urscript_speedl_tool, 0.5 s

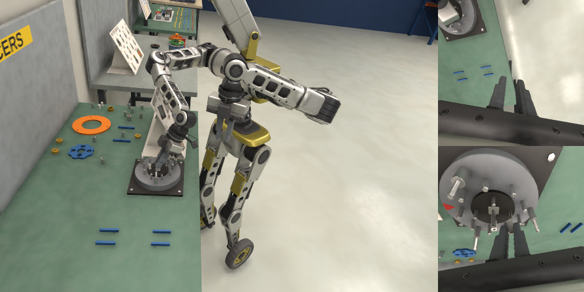R -146 725 900, -44 88 -19, 40 0 -92, 10. L 70 472 742, -2 100 -5, 93 0 -36, 18. Base. Camera 824, 7 56 82, 99 -12 0

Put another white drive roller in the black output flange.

speedl(in_tool([0.005, 0.006, 0.014, 0.00, 0.00, 0.00]), a=5) # right
rq_move(255) # right
speedl(in_tool([0.000, 0.000, 0.000, 0.00, 0.00, 0.00]), a=5) # left
rq_move(214) # left
set_base([0.000, 0.000, 0.000])
